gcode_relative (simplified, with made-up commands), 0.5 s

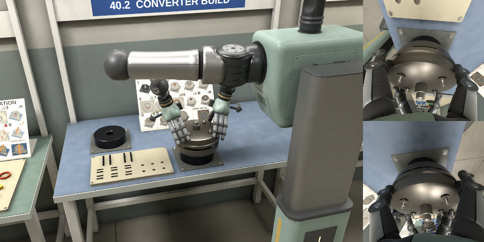R 393 186 126, -2 31 -95, -100 4 4, 126, tips 0 -74 143, 23 78 145, 0 74 145, -23 89 140. L 398 340 126, -6 -33 -94, 100 -4 -5, 126, tips 0 75 143, 23 -82 144, 0 -73 145, -23 -86 141. Base. Camera -803 591 827, 86 -19 -47, -22 -97 -2

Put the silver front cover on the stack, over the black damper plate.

T1 G91 G1 X0.0 Y0.1 Z-18.5 A0.0 B0.0 C0.0 S115.3
T2 G91 G1 X-0.7 Y-0.3 Z-18.2 A0.0 B0.0 C0.0 S115.7
